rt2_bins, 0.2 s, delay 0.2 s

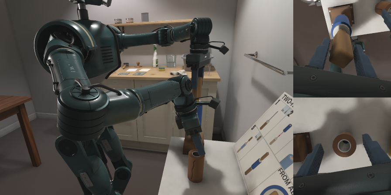R 470 -246 942, 34 0 -94, -3 -100 -1, 72. L 482 -71 1097, -1 0 -100, -51 -86 0, 44. Base. Camera 365 -767 1291, -11 94 -34, 99 10 -4

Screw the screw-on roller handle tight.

0 128 128 128 128 128 128 88 128 128 129 128 128 203 153 128 128 128
